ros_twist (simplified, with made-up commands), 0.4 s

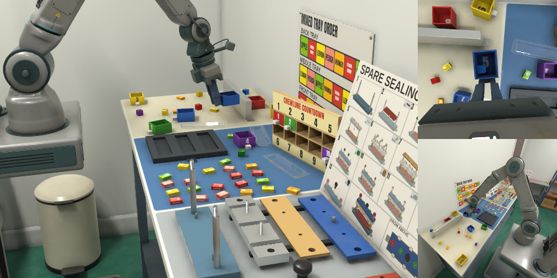R 567 67 77, 26 4 -97, 15 -99 0, 13. Base. Camera 206 -1472 558, 20 91 -36, 97 -22 -3

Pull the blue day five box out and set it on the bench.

twist: {linear: {x: -0.002, y: 0.092, z: -0.070}, angular: {x: -0.01, y: 0.00, z: -0.04}}
gripper: {position: 0.007}
cmd_vel: {linear: {x: 0.000, y: 0.000}, angular: {z: 0.000}}
